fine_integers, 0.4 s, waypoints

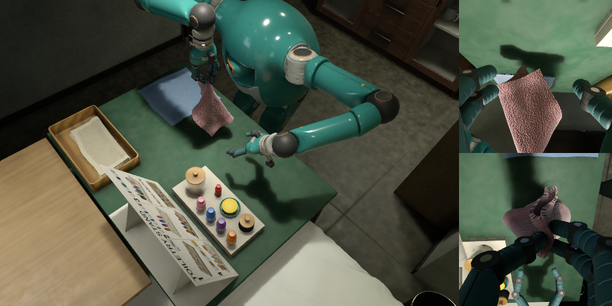R 392 66 270, 0 0 -100, -100 1 0, 0, tips 0 4 141, 12 22 146, -12 21 146. L 398 262 125, -2 -71 -71, 100 -3 0, 80, tips 0 49 145, 12 -48 147, -12 -48 147. Base. Camera 942 719 1057, -43 -40 -81, -73 68 5
39219,6607,26955,22055,-22354,-11,0,0,426,14137,1151,2155,14582,-1152,2077,14582,39828,26153,12482,17915,17353,-7372,7953,0,4884,14535,1151,-4805,14661,-1152,-4752,14682,0,0,0

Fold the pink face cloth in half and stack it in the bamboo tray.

39548,6827,27435,22063,-22359,-4,0,0,1717,13337,1151,767,14116,-1152,738,14152,40018,26222,12106,17623,17029,-7690,7977,0,4885,14525,1151,-4745,14685,-1151,-4758,14739,0,2,0
